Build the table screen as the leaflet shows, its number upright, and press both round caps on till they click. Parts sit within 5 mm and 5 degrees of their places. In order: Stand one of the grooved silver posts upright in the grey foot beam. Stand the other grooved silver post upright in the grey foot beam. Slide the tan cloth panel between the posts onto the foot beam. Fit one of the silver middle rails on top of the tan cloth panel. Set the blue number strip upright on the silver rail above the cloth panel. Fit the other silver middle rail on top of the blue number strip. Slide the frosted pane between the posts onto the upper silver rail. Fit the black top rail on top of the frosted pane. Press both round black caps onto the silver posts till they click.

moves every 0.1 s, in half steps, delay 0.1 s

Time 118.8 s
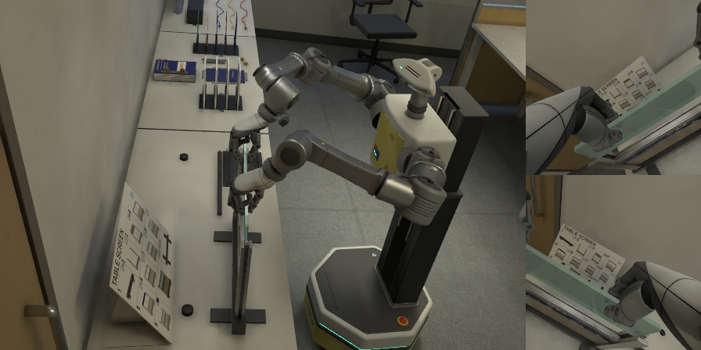C538 R511729564505599490400504495003t517540634i525559635m507559635r489546560e564691653 L514729508504600502600496505003t517459634i526440635m508440635r489454560e623700497

Rt494518493 Lt500482494
Rt494518493 Lt500482493
Rt494518493 L501496503t500482493
R502498501t494518493 L502496501t500482493
Rt494517493 Lt500482493
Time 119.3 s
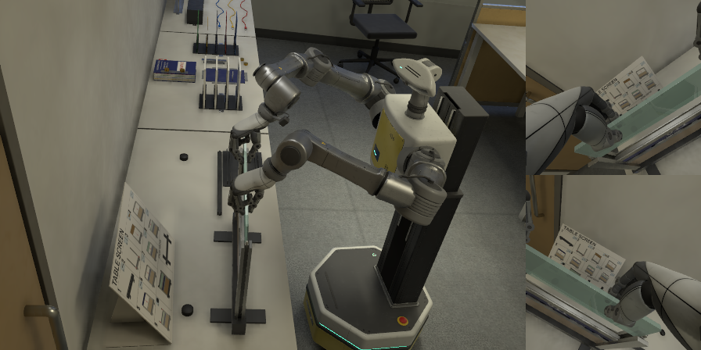C538 R511729564505599490400504495003t517540634i525559635m507559635r489546560e564691652 L514728508504600502600496505003t517459634i526440635m508440635r489454560e623700497

Rt494517493 Lt500483493i497510496
Rt494518493 Lt500483493
Rt494518493 Lt500483493
R505502504t494518493 L503502503t500482494
R507528505500500504500t494518494 L507528503500500506500t500482494
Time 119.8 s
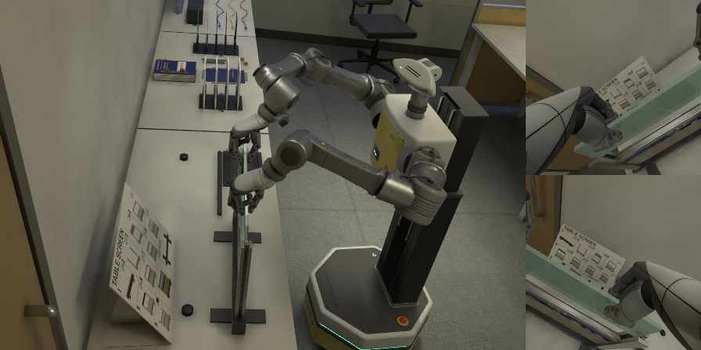C538 R511729564505599490400504495003t517540634i525559635m507559635r489546560e564691652 L514729508504600502600496505003t517459634i525440635m508440635r489454560e623700497

R509554504499500508500t494518494 L509554504499500508500t500482494
R507566503500500506500t494518493 L506566502500500506500t500482493
R503564503t494518493 L504564502t500482493e507518490
R501548503t494518493 L503550503t500482493e502512494
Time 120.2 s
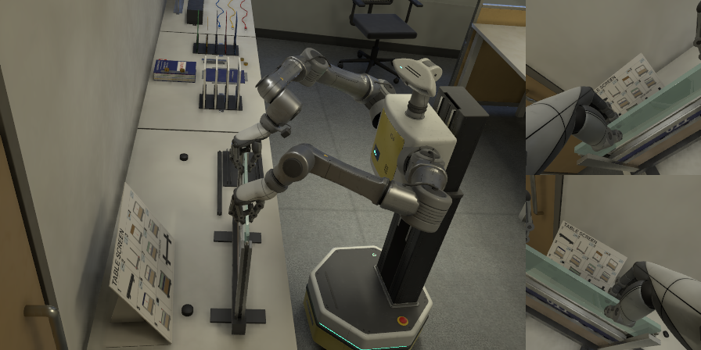C538 R512741564501599490400500495003t517540634i525559635m507559635r489546560e561694656 L515741508499600502600500505003t517459634i525440635m508440635r489454560e628705494

R503530503t494517493 L503530503t500482493
R505514504t494518493 L503514503t500482493
R505506504t494518493 L503506503t500482493
R503502503t494518493 Lt500482493
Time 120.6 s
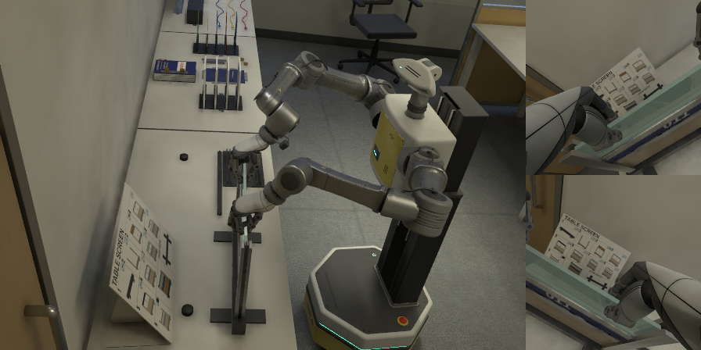C538 R512747564501599490400500495003t517540634i525559635m507559635r489546560e559696656 L515747508499600502600501505003t517459634i525440635m508440635r489454560e628706493

Rt494518493 Lt500482493
Rt494518493 Lt500483493
Rt494518493 Lt500483493
Rt495512496i499493497m499494497 L503500503t500488496i499507498m499507497
R503500503t499504499i500498499m500498499 Lt500496499i500502499m500502499
Rt500499500i500501500m500501500 Lt500500501i500499500m500499500
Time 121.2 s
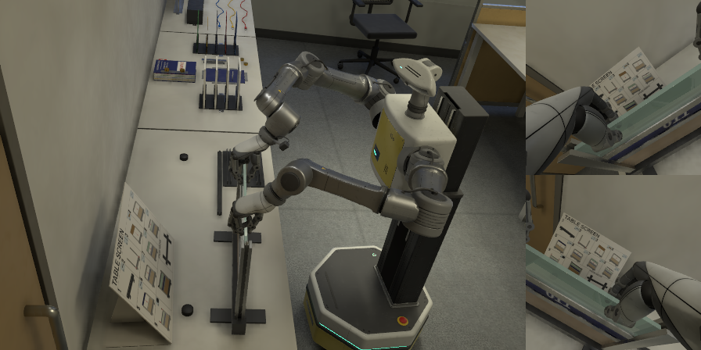C538 R512748564501599490400500495004t517539634i526559635m507559635r489546560e559696656 L515748508499600502600501505004t517460634i525440635m507440635r489454560e628706493

Lt500501500
R501494503t500499500i499501500m500501500 L501494503i500499500m500499500
R501472503i500501500m500501500 L501472503i500499500m500499500
R503452503t500499500i500502500m500502500 L501450503t500500499m500499500
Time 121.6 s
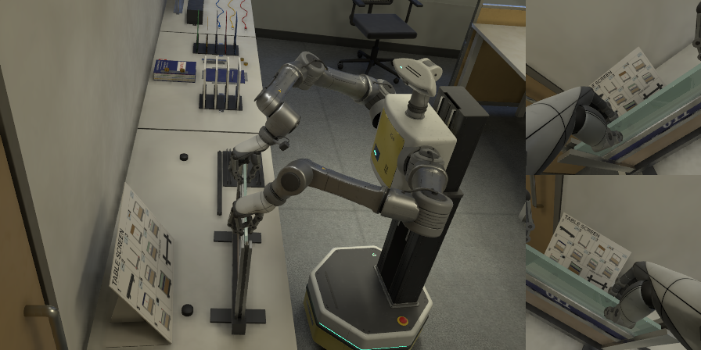C538 R512747564501600490400500495008t516537634i525561635m507561635r489546560e560696656 L515747508500600502600500505007t517462634i525438636m508438635r489454560e628705493

R502442505t499495500i500506500m500506500r500499502 L502442505t499504500i500495500m500495500r500500501
R499448508t499492500i500509500m500509500r500499505 L499446513t499508500i500492500m500492500r500502505
R483464519t499494500r500499506 L489454532499500497500i500492500r500501506
R466482534r500499506 L476466557m499496500r500501506e457480525
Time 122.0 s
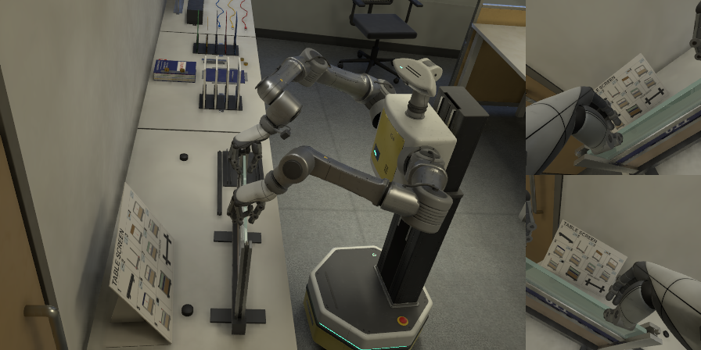C538 R511736565501599490400500495021t515532634i525568635m507569635r489545564e561692656 L514736509499600502600501505019t516467634i525432635m508432635r489455563e625702495

R452502551501500498500r500499505 L465474583499500497500r500501506
R447516564m499501500r500499504 L462484601
R446524571501500498500r500499503 L461494607499500497500r500501503
R451530575501498498500 L464502606e434490544
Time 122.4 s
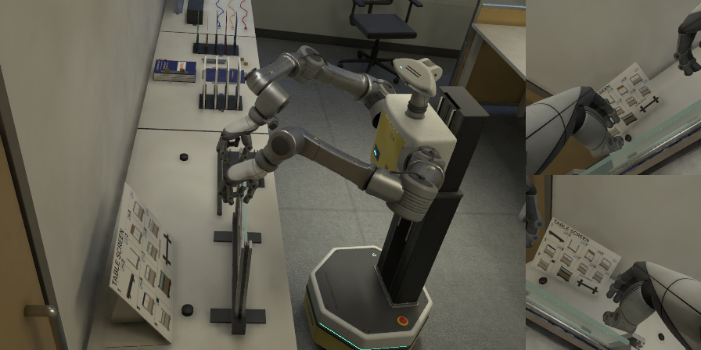C538 R500738576502600491400501495025t515530634i526571635m507571635r489544570e556694665 L506732527502600501600498505024t515469634i525429635m507429635r489456570e613699503

R454536578 L466510607498500499500e435490546
R455538581501500498500 L467516608498500499500e434496548
R458540584 L467522608499500497500e435500551
R463546587501500498500 L471530605e437504552
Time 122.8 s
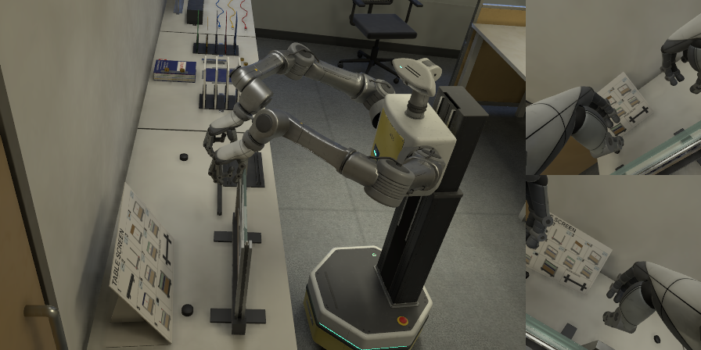C538 R490746592503600491400503494025t515530634i526571635m506571635r489543571e551699680 L498735550504600500600496506024t515470634i525429635m507429635r489457571e600697513

R467548588501500498500 L473534604e441508551
R470550592501500498500 L476538603500500500500
R476550594501500498500 L479544600501498498500
R479550595 L482550599
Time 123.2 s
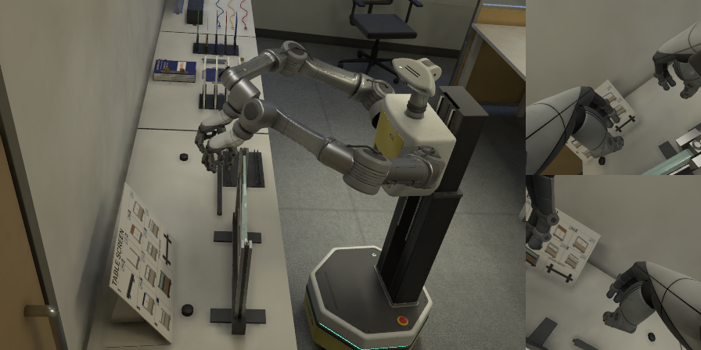C538 R482757611505600492400504494025t515530634i526571635m506571635r489543571e548705697 L492743572505600500600495506024t515470634i525429635m507429635r489457571e588699524

R483552597501500498500 L486554596500500500500e447520558
R489556597502498496500e500526572 L487558592498502499500e451522560
R494556597 L491560587e452528558
R496556596503500499500 L495566585501500498500e454534557
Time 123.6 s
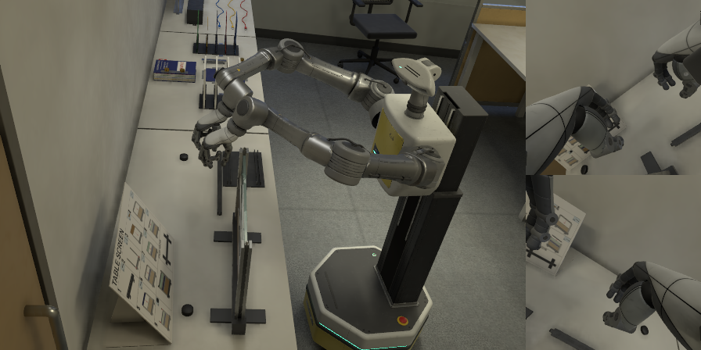C538 R479769632506600493400506493025t515530634i526571635m506571635r489543571e548709714 L488755593506600499600494506024t515470634i525429635m507429635r489457571e578703536

R502558594 L498570577
R506558594501500498500 L499574574
R511558592 L504578569500500500500
R515560593502500496500 L506584563
